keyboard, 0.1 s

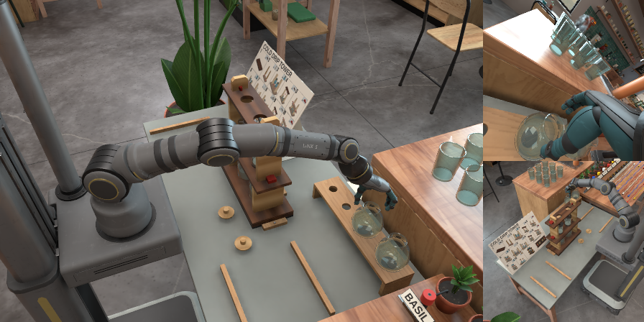R 330 830 738, 0 100 0, 99 0 -17, 66, tips 13 0 105, 18 79 105, 4 79 106. Base. Camera 1011, -2 67 74, 100 3 0

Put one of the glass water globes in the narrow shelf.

> f4 x1
